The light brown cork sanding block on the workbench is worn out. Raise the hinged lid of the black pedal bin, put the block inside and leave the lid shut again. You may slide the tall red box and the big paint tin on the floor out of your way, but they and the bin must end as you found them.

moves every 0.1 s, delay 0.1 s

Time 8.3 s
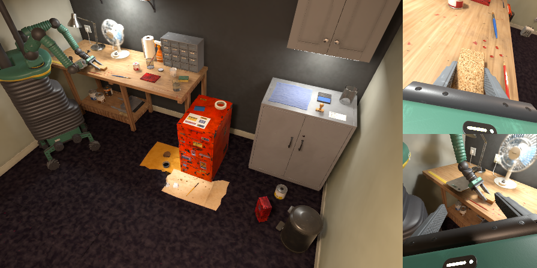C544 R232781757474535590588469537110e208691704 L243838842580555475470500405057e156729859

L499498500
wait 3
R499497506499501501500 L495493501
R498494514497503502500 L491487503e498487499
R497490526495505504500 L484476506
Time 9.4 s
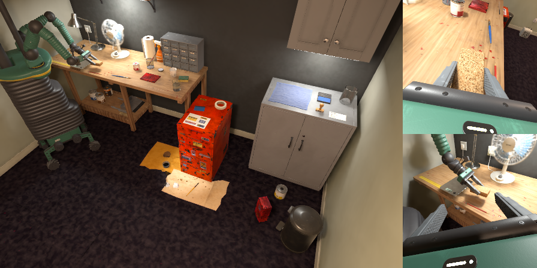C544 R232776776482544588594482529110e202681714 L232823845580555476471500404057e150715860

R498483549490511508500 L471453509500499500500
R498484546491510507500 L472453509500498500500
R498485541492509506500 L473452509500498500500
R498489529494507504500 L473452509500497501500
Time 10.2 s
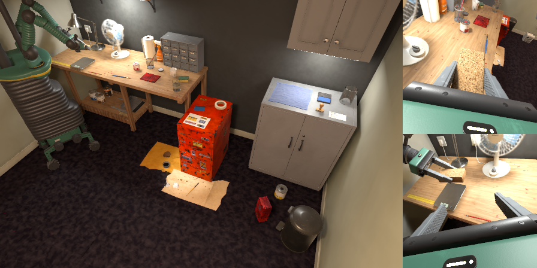C544 R231767803492558581600500510110e186669731 L210784854581557482478500402057e123678848

L479460507500497501500
L484470505
L490481504499499500500
L495491503
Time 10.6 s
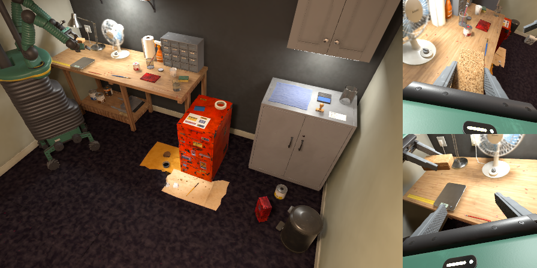C544 R231767803492557582600500510110e186669731 L202769856580558485482500402057e111669835

hold
hold
hold
hold
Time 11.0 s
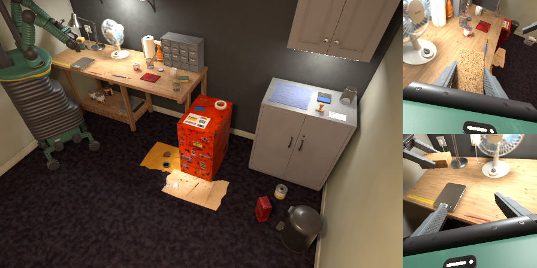C544 R231767803492557582600500510110e186669731 L201768857581557485482499402057e110668833

hold
R498498499 L499498499
R497497499
hold
hold
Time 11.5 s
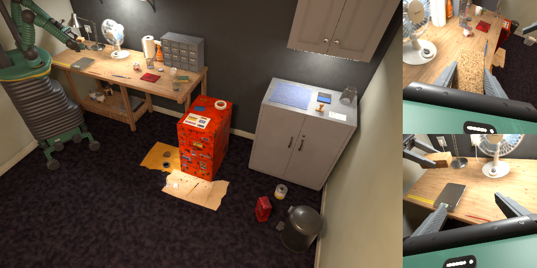C544 R231767803492557582600500510110e186669731 L201768857581557485482500402057e110668833

hold
L499499499 B500499500
B502497498
B504493496
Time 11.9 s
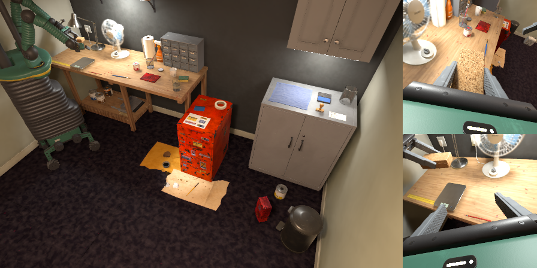C544 R231767803492557581600500510110e186669731 L201768856581557485482500402057e110668833

B506488495
B508484493
B510480490
B511476488
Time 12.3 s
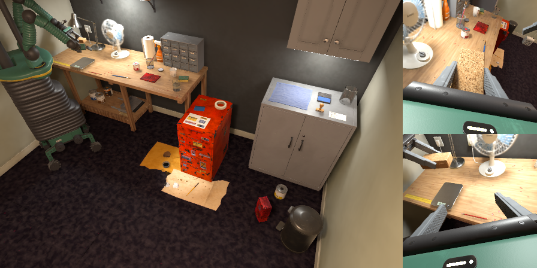C544 R237766798494558581600500508110e190669728 L208768853580557483480499402057e116668831

B513472487
B515468485
B517465483
B519461481
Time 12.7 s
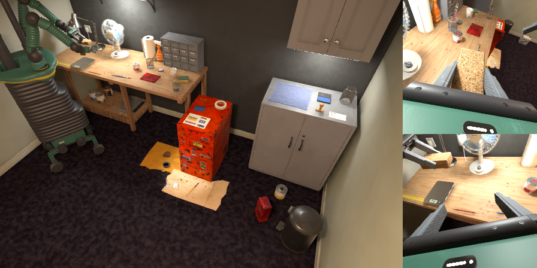C544 R251766786497557582600500503110e201669719 L225768841580557480476499403057e131668825

B520458480
B522455479
B523452477
B524448475
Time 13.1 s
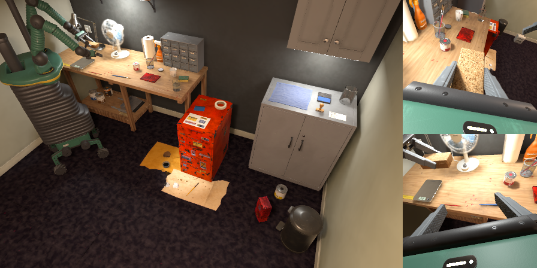C544 R271766768502558582600500497110e216669704 L249768825578557475470499405057e153668814

B525446474
B527444473
B528441472
B528439471
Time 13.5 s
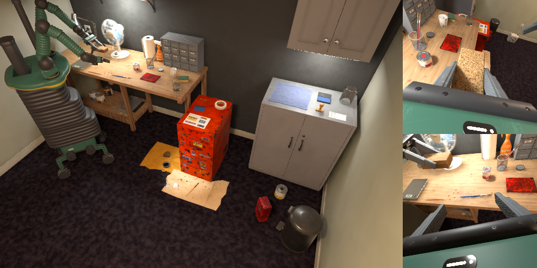C544 R295766743509557581599500489110e234669684 L277768801576557469462499407057e180668799

B529438470
B530436470
B530435469
B530434468
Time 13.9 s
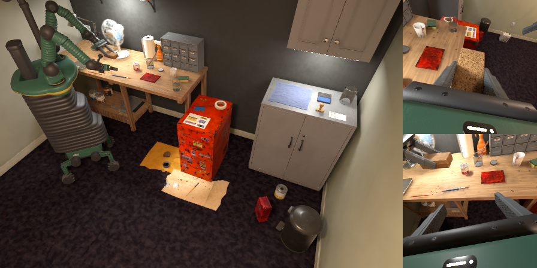C544 R319767712516557580598500480110e253669659 L307768771573557462454499411057e209668778

B531433468
B532433468
B532433468
B531432468
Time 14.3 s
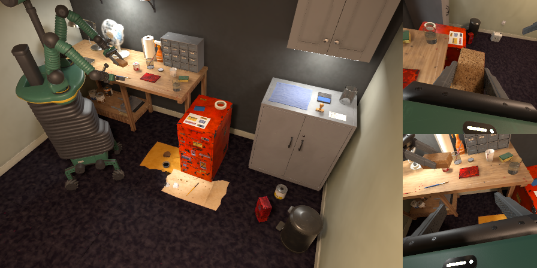C544 R342767676524557578596500470110e271669631 L336768737568557455445499416057e239668754

B531432468
B531434468
B530435469
L498498500 B530435469
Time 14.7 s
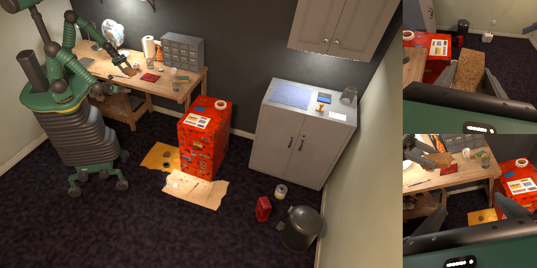C544 R361767638532557575592500461110e286669601 L361768699564557449437500422057e266668726

B529437470
B529439471
B528440472
B527442472
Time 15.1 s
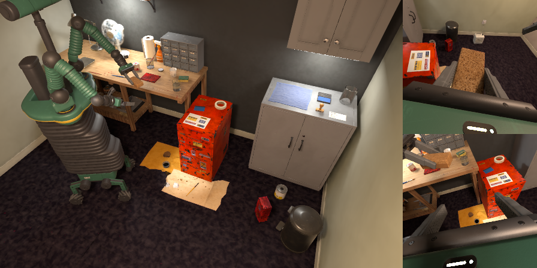C544 R374767606538557573589500454110e297669571 L378768667559558444431500427057e289668697

B526445473
B525448475
B523450476
B522453478
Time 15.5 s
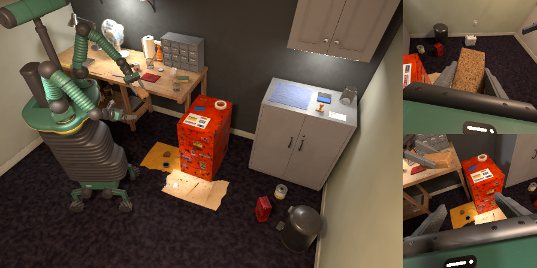C544 R385767568544557569584500446110e305669544 L395768628554558439425500434057e307668670

B521457479
B519460481
B517463482
B516467484
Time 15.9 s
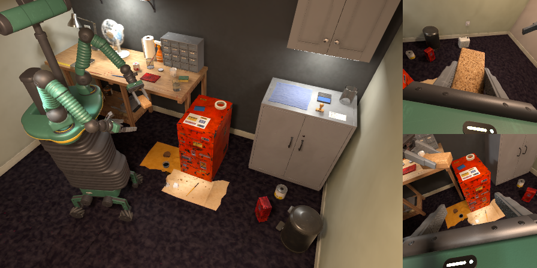C544 R391767542548557566581500441110e309669522 L405768602550558435421500439057e320668648

B515471486
B513474488
B510478489
B508482491
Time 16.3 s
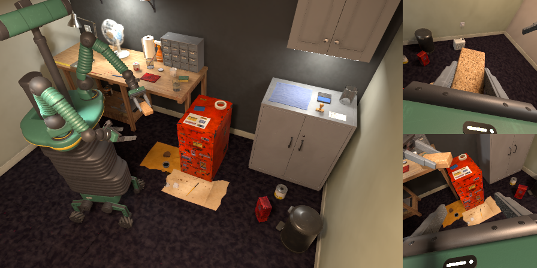C544 R394767525551557564578500438110e311669507 L410768583547558433419500442057e328668632

B507486493
B505490496
B503495498
hold
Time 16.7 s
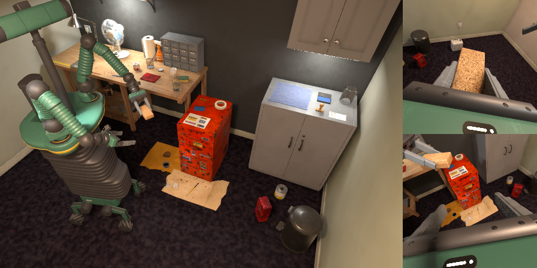C544 R395767516552557563577500436110e312669499 L412768575546558433418500443057e331668624

B504500498
R499498503 B509500497
B514500496
B519500494
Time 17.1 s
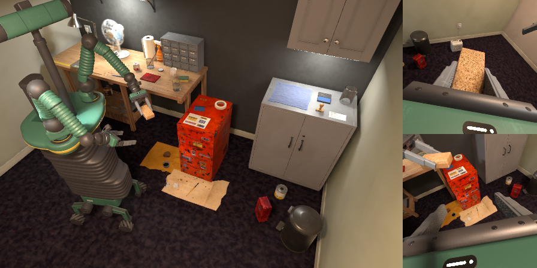C544 R396766516553557563577499436110e314669499 L414768575546557432417500444057e334668624

B524500492
B529500490
B534500489
B539500487
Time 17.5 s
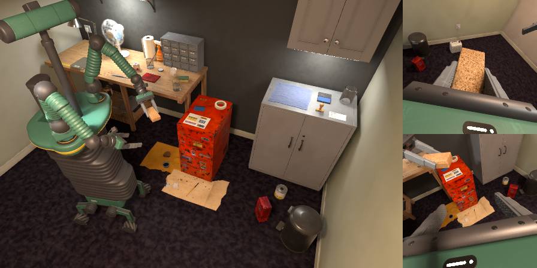C544 R406767511555557561575500434110e322669496 L426768569544557431416500446057e345668621

B543500486
B547499484
B551499483
B555499482
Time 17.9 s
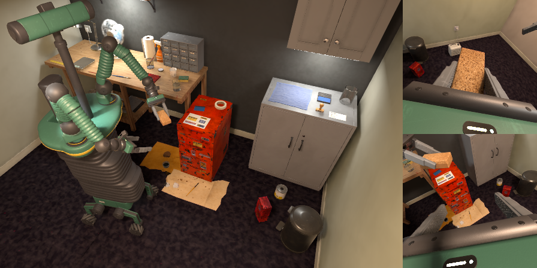C544 R423766503557557559572500430110e337669492 L445768560541557429413500450057e365668615

B558499481
B561499480
B564499479
B567499478
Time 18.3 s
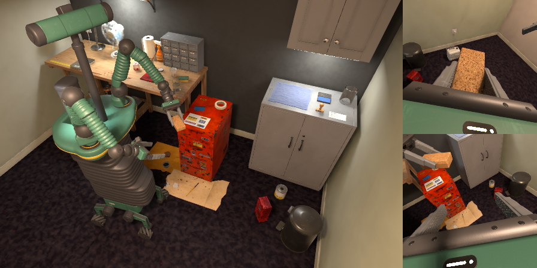C544 R444767491561557555567500426110e358669485 L470768546536557427411500455057e393668607

B569499477
B570499477
B571499476
B573499476
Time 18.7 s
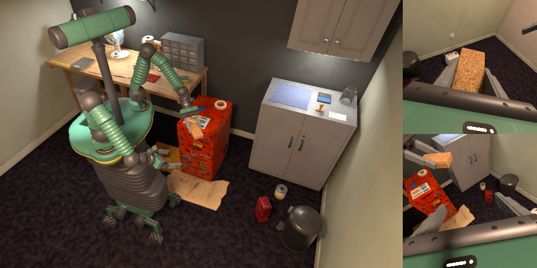C544 R469767475564557551562500422110e381669475 L498768528531557424408499462057e425668594

B574498476
B574498475
B574498475
B573499476
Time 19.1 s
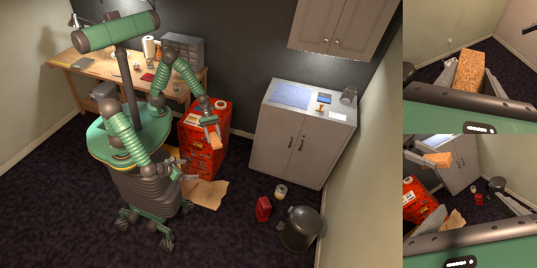C544 R493767456568557546556500417110e405669463 L526768507525557422405499469057e458668578

B572499476
B572499476
B570499477
B568499478
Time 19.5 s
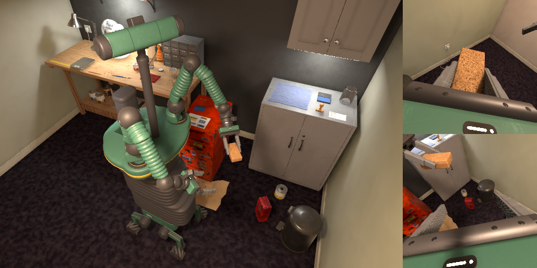C544 R515767436571557541550500413110e429669449 L552768484519557420403500476057e489668560

B566499478
B564499479
B560499480
B557499481
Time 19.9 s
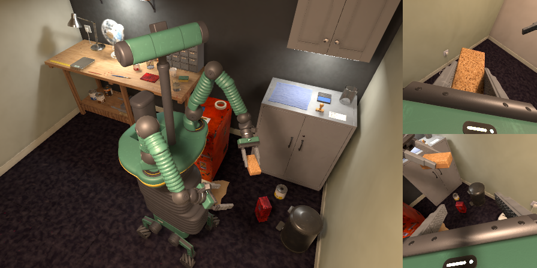C544 R534767416574557536544500410110e449669435 L574769462514557419402499482057e517668541

B554499482
B550499484
B546499485
B542500486
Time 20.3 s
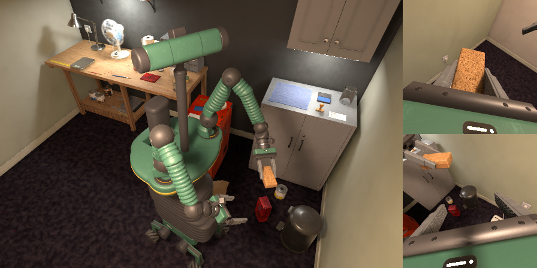C544 R548767399575557532539500408110e465669422 L591769443510557419401499488057e538668525

B538500487
B533500489
B528500491
B523500493
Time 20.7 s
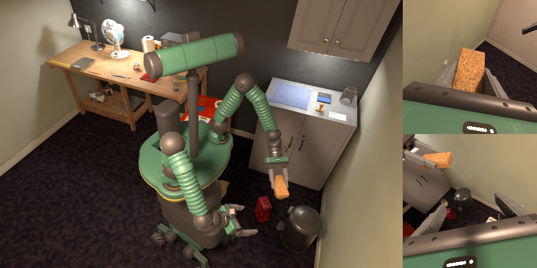C544 R558767387576557529536500407110e476669413 L601769429507558418400499491057e553668512

B518500494
B513500495
B507500497
B503501499
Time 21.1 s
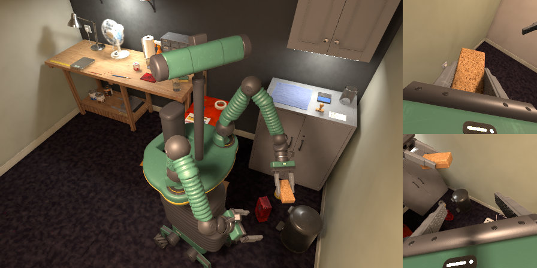C544 R561767381577557528534500406110e481669408 L606769423505557418400499493057e560668506

B502508498
B503519495
B506533491
B509544489
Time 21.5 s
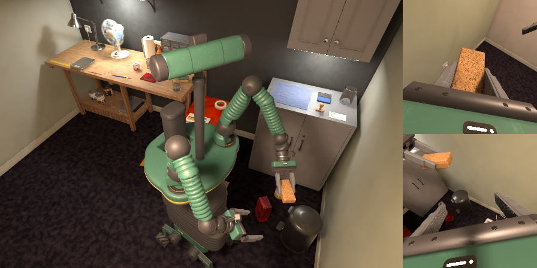C544 R563767383578557527533500406110e483669410 L608768424505558419400500494057e564668508

B511553486
B511558485
B512560484
B512559484
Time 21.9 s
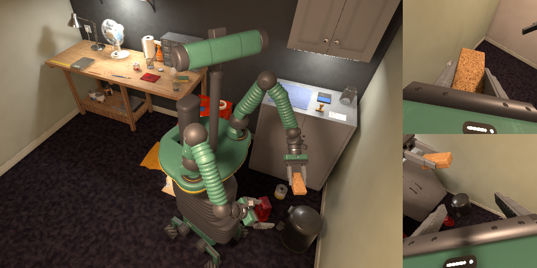C544 R579767397578558524529500404110e498669426 L626769437501557418400499498057e583668519

B512555485
B510548487
B508539489
B506529492
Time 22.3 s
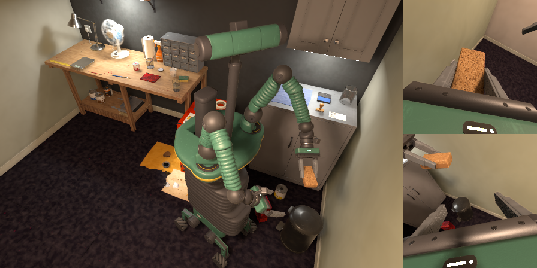C544 R594766409579558520525500403110e514669441 L642769446497557418400499503057e603668531

B503517496
hold
hold
hold
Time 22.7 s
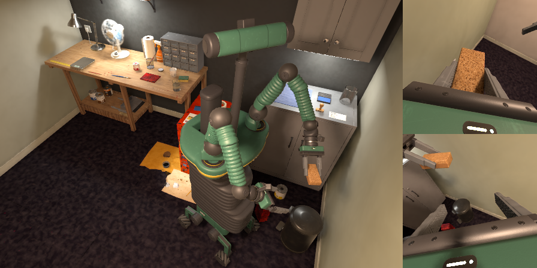C544 R597766412579558519524500403110e519669446 L646768449496557418400499504057e609668535

hold
hold
hold
hold
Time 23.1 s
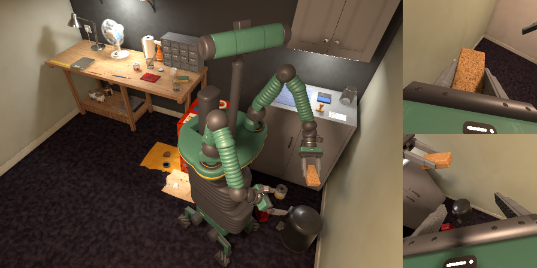C544 R596767411580557519524500403110e519669446 L645768447497558418400500504057e609668535

hold
hold
hold
hold
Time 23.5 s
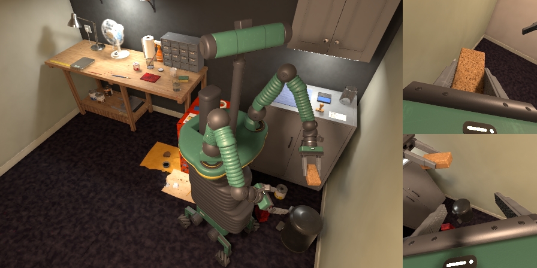C544 R597767412580557519524500403110e520669446 L646768448497557418400500504057e610668535

R499500501 L499500501
R500503501e500505499 L500503501e501505500
R500507501e500509500 L500507501e500509500
R500511501e500513500 L500510501e499513500
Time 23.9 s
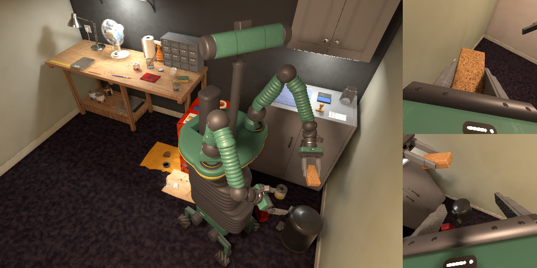C544 R597768411580557519524500403110e520670446 L645770448497557418400500504057e610669535

R499513501e500516500 L499513501e500516500
R499517501e500519500 L499517501e500519500
R499520501e500521499 L499521501e501521499
R500523502e501523497 L499523501e504523498
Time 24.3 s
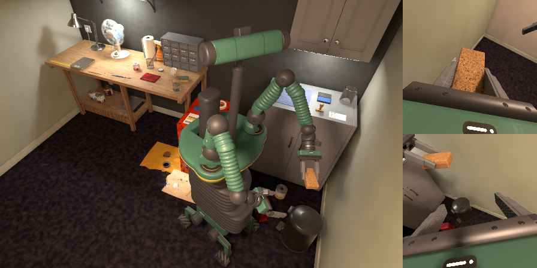C544 R596775411580557519524500403110e519677446 L645777448497557418400500504057e610675535

R500525501e501523495 L500525501e505523498
R499523501e500523496 L500523501e503522499
R499520501e500521499 L499520501e501521500
R499518501e500521500 L499518502e500520500
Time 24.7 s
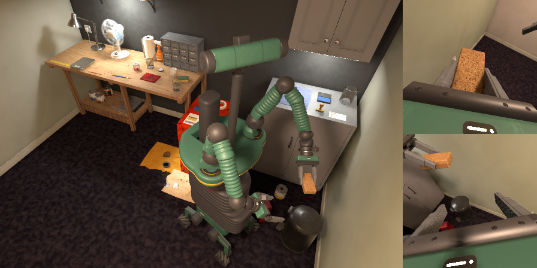C544 R597786411580557519524500403110e520686444 L645788448497557418400500504057e611685534

R499519502e500521500 L499519502e500521500
R500520501e500522500 L500520501e501522500
R500520501e500522500 L500520501e501522500
R500519501e500521500 L500519501e500521500
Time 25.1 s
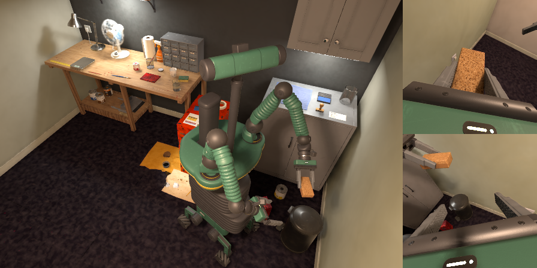C544 R597795411580557519524500403110e520695444 L645797448497557418400500504057e611694534

R499519501e500521499 L499519501e500521499
R499519501e500521500 L499519501e500521499
R499518501e500521500 L499519501e500521500
R500518501e501521501 L500518501e500521501
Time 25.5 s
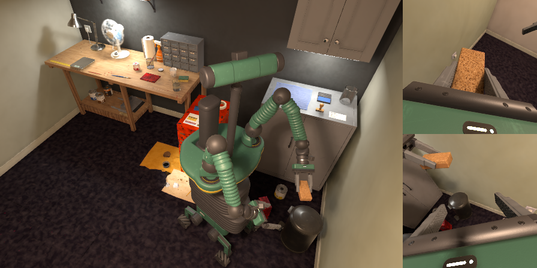C544 R596804411580557519524500403110e519704444 L645806448497557418400500504057e611703534

R500520501e501522499 L500519501e501521500
R500520501e500521499 L500520501e501521499
R499519501e500521500 L499519501e500521499
R499520501e500521499 L499520501e501521500
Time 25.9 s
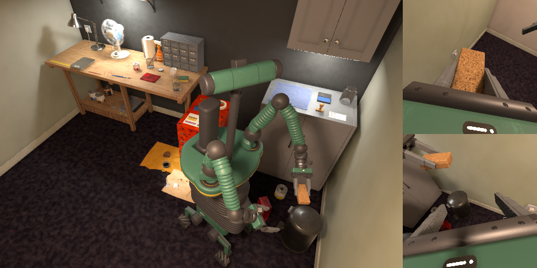C544 R597813411580557519524500403110e520713444 L645815448497557418400500504057e611712534

R499520501e500521499 L499520501e501521500
R500519501e500521500 L500519501e500521500
R500519501e500521500 L500519501e500521500
R500519501e500521500 L500519501e500521500
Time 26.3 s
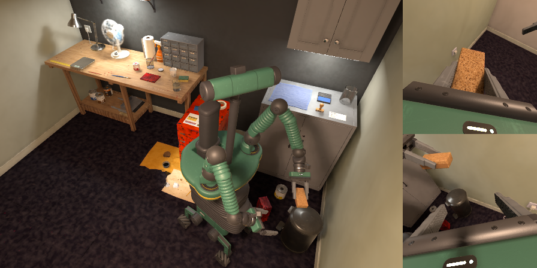C544 R597822412580557519524500403110e520722444 L645824448497557418400500504057e611721534

R499520501e500521499 L499520501e501521500
R499519501e500521500 L499519501e500521500
R500519501e500521500 L500519501e500521500
R500519501e500521500 L500519501e500521500
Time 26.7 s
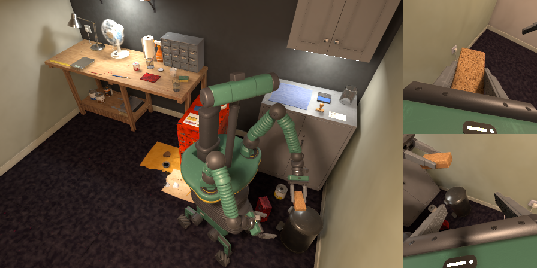C544 R596831412580557519524500403110e520731444 L645833448497557418400500504057e611730534

R499519501e500521500 L500519501e500521500
R499520501e500521499 L499520501e500521500
R500520501e500522499 L499520501e501521499
R500520501e500521499 L500519501e501521500
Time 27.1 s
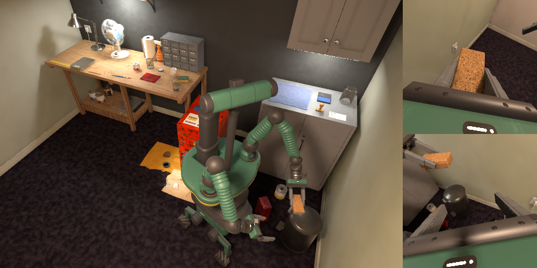C544 R596840412580557519524500403110e519740445 L645842448497557418400500504057e611739534

R500518501e501521500 L500518501e500521500
R499519501e501521500 L500519501e500521500
R499519501e500521500 L499519501e500521500
R500518501e500521500 L499518501e500521500
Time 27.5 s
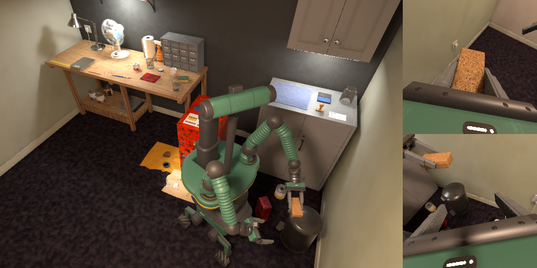C544 R596849412580557519524500403110e520749445 L645850448497557418400500504057e611748534

R500516500e500520502 L499516501e498520501
R499513501e500519504 L500513501e496519501
R499509501e500514503 L500509501e497514501
R500505501e500508500 L499505501e500508500
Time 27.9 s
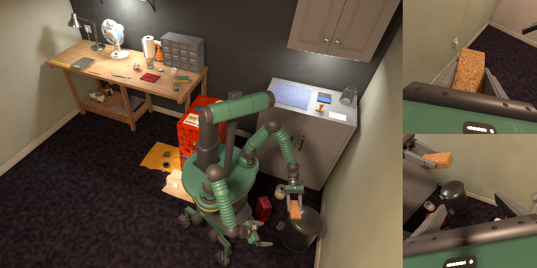C544 R596856412580557519524500403110e520757446 L645857448497557418400500504057e610756535

R500502500e500503498 L500502501e502503499
hold
hold
L499499500
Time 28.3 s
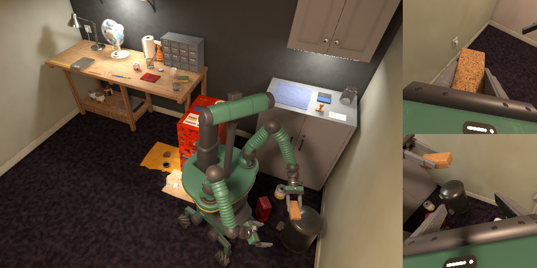C544 R597857411580557519524500403110e520759446 L645859448497557418400500504057e610758535

hold
hold
R499501501 L500500501
R499503501e500505500 L500503501e501505500
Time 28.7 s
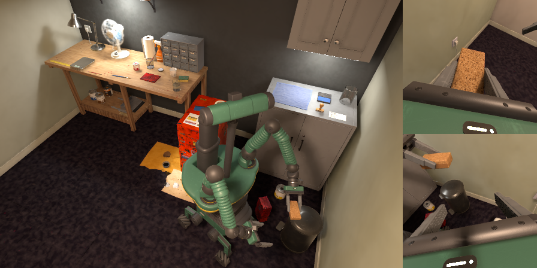C544 R597857411580557519524500403110e520759446 L645859448497557418400500504057e610758535

R500507501e500509501 L500507501e500509500
R500510501e500513501 L499510501e499513500
R500513501e500515500 L499513501e500515500
R499517501e500519499 L499517501e501519500
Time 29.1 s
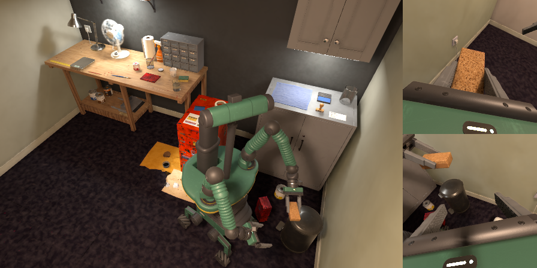C544 R596861412580557519524500403110e519763446 L645863448497557418400500504057e610761535

R500521501e500521498 L500521501e502521499
R500523501e501523497 L500523501e504523498
R500524501e501523495 L500524500e505523498
R499522501e500522497 L500522501e502522499
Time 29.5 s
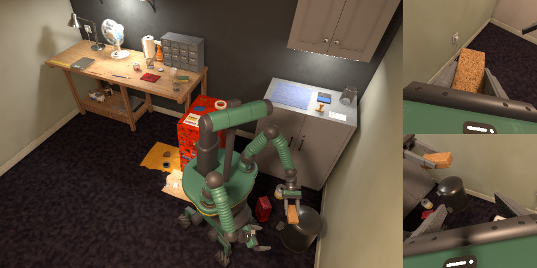C544 R597871412580557519524500403110e520771445 L645872448496557418400499504057e610770535

R499520500e500522499 L500520501e501521500
R500519501e500521500 L499519501e500521500
R500519501e500521500 L499519501e500521500
R500520501e500521499 L500520501e501521500
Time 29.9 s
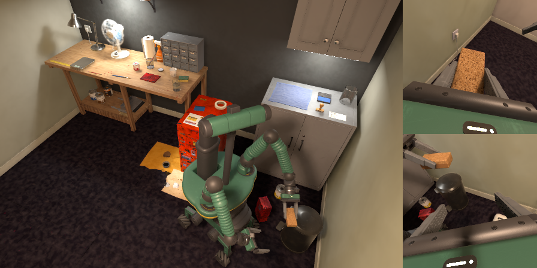C544 R597880412580557519524500403110e520781444 L645882448497557418400500504057e611779534

R499519500e500521500 L500519500e500521500
R499519500e500521500 L500519500e500521500
R500520501e500522499 L499520501e501521499
R500520501e500521499 L500520501e501521499
